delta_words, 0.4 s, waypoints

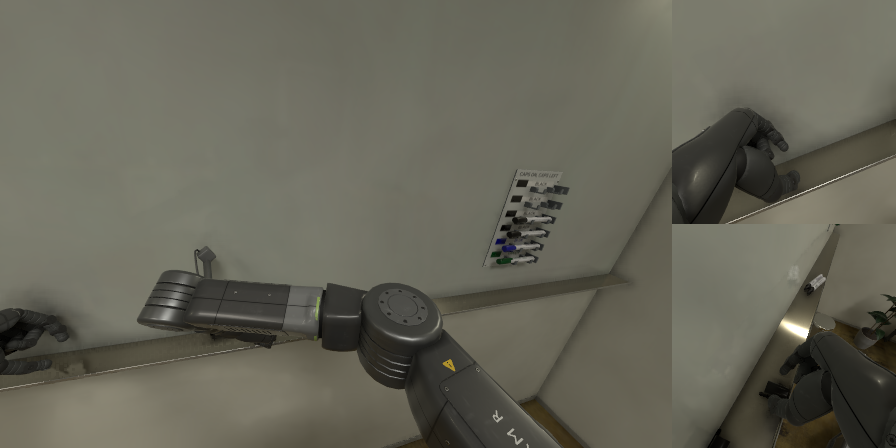R -134 400 380, -12 91 39, 95 0 31, 17, tips 15 24 124, 15 70 126, 6 43 74, -10 40 65, -21 39 59. L -463 376 287, 31 86 41, 26 33 -91, 17, tips 15 -25 124, 16 -69 125, 7 -44 74, -10 -40 66, -21 -39 59. Base. Head -17 6. Camera 1232, 3 35 94, 100 -8 0

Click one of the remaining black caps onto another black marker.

R right 46 up 26 tipaway 4 ccw 11t500500500i500500500m500500500r500500500l500500501 L right 8 up 1 tipnear 3 ccw 2 tipright 1 close 1t500500500i500500500m500500500r500500500l500500500 B500500500
